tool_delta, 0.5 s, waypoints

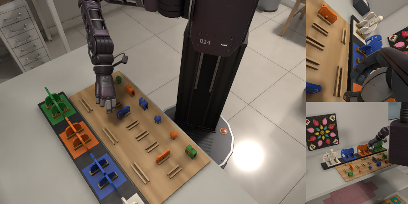R -156 649 492, -14 98 -15, 26 -10 -96, 22, tips 13 22 105, 19 57 105, 5 57 106, -8 34 55, -18 33 50. Base. Camera 1536, -1 79 62, 100 1 0

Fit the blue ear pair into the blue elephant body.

R544483518497495459499t500500500i500501500m500501500l500500500 B500500500
